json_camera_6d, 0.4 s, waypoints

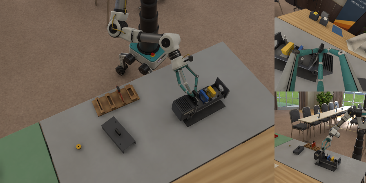R 282 14 1285, 43 90 5, -89 43 -15, 1, tips 0 -10 198, 5 5 198, -2 3 196. Base. Camera 1291, -3 -52 -85
{"arm": {"position": [0.282, 0.014, 1.285], "rotation": [0.156, -0.024, -0.987, -0.890, 0.430, -0.151], "gripper": 0.001, "thumb": [0.000, -0.010, 0.198], "index": [0.005, 0.005, 0.198], "middle": [-0.002, 0.003, 0.196]}, "base": [0.000, 0.000, 0.000]}

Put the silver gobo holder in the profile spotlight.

{"arm": {"position": [0.283, 0.032, 1.314], "rotation": [0.156, -0.025, -0.987, -0.890, 0.430, -0.151], "gripper": 0.013, "thumb": [0.000, 0.007, 0.192], "index": [-0.014, -0.009, 0.188], "middle": [0.014, -0.008, 0.189]}, "base": [0.000, 0.000, 0.000]}
